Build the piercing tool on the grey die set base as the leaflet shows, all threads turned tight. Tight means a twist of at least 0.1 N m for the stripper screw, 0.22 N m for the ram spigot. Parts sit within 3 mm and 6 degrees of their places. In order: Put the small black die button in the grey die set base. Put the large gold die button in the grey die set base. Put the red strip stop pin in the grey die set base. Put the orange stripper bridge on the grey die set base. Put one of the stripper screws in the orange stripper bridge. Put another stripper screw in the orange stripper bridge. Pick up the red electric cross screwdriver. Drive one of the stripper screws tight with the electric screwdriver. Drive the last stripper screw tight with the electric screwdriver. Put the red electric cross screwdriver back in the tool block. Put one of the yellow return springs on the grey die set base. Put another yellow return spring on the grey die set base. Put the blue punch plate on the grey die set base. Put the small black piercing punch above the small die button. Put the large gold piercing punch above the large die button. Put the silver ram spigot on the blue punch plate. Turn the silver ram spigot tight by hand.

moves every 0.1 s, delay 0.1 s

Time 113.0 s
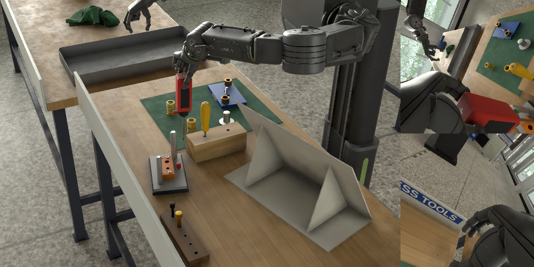C535 R449703709500600500402500479045t512510604i520568605m506568605r491534556l482533550e536649753 L493693597469595498512502401037t513486605i521437606m505437606r492464547l482465543e562638527

L524477522500526500500e493501505
L524478522501525500500e491501507
L524478522501525499500e490501508
L524478522501525499500e488500510
L524477522500526499500e487498512
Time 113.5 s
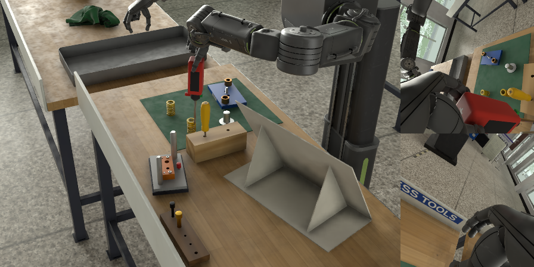C535 R449703709500600500402500479045t512510604i520568605m506568605r491534556l482533550e536649753 L502684607470595509477502403037t513486605i521437606m505437606r492464547l482465543e560638528

L524477522500526500500e486498513
L524479522500526500500e485497515
L523481522501525500500
L523488522501525500500
L524494521501525499500t500476494
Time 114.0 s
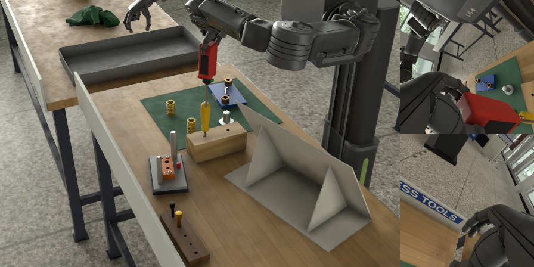C535 R449703709500600500402500479045t512510604i520568605m506568605r491534556l482533550e536649753 L510676616475595519445502416037t513486605i521437606m505437606r492464547l482465543e555637533

L524501521500525499500e483501519
L524506522500525499500e482501521
L523509522500525500500e482502522
L523511522500525500500e481506523
L523517522500525500500e481511523
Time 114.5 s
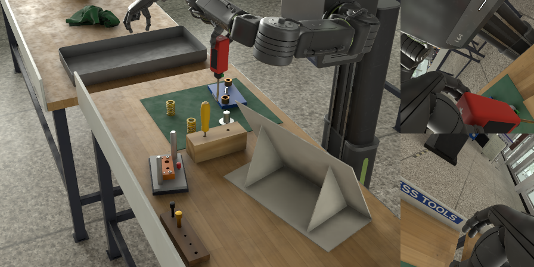C535 R449703709500600500402500479045t512510604i520568605m506568605r491534556l482533550e536649753 L519678625483595526420502440037t512486605i521437606m505437606r492464547l482465543e548638540

L522524520500524500500e481515524
L517539515501518500500e485521518
L511551509501511500500e489527512
L506556503e493530506
L504552500500502500500e495530504
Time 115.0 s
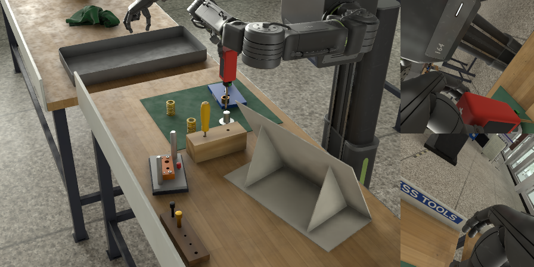C535 R449703709500600500402500479045t512510604i520568605m506568605r491534556l482533550e536649753 L526692632491595530407503463037t512486605i521437606m505437606r492464547l482465543e542644548

L503542499e497524503
L503532499t502476494e498517503
L502519499
hold
L502502499
